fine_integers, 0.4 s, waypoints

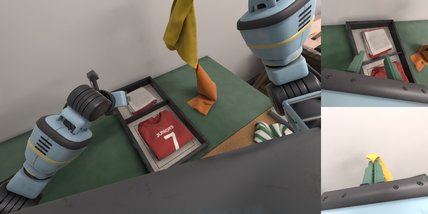R 629 -243 1293, 93 22 -28, 23 -97 -1, 2. L 527 33 966, 62 -28 -73, -20 -96 20, 50. Base. Head -15 52. Camera 130 -20 1399, 59 -16 -79, -26 -97 0
62917,-24300,129319,-23865,-2649,-17881,248,52738,3258,96560,26970,-1686,9932,5019,0,0,0,-2626,9091

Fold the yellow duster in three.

61989,-23292,130590,-23358,-2834,-18335,34,52292,-1416,97238,25647,-3262,11767,5474,3,2,0,-2630,9088
